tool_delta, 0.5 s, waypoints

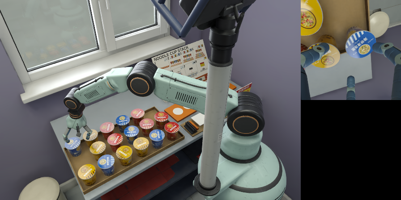R -405 884 796, -22 97 6, -96 -22 18, 91, tips 0 -53 147, 46 26 146, -47 27 147. Base. Camera 1014, -3 65 76, 100 4 0

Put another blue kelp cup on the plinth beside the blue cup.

R520523504498500499499t500499500i501500500m500500500 B500500500
